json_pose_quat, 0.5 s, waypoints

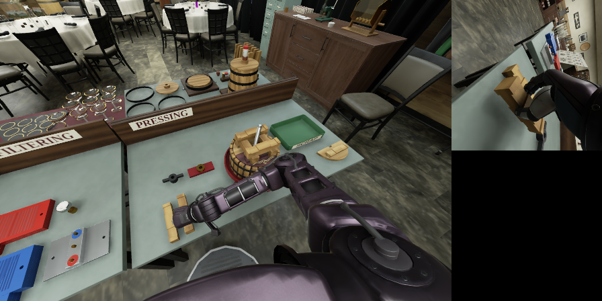R 315 91 827, 37 6 -93, -16 99 0, 26, tips 13 17 105, 19 56 105, 6 56 106, -9 35 47, -18 35 43. Base. Head -14 52. Camera 124 -20 1445, 60 -15 -78, -25 -97 0
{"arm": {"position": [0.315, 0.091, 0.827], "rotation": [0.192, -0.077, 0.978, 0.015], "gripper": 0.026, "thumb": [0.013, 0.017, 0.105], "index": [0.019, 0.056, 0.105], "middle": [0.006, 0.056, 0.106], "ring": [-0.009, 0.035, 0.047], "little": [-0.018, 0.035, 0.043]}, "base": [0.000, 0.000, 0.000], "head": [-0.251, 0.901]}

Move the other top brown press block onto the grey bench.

{"arm": {"position": [0.315, 0.090, 0.790], "rotation": [0.196, -0.073, 0.978, 0.013], "gripper": 0.011, "thumb": [0.015, 0.042, 0.097], "index": [0.018, 0.044, 0.101], "middle": [0.005, 0.043, 0.101], "ring": [-0.009, 0.036, 0.047]}}
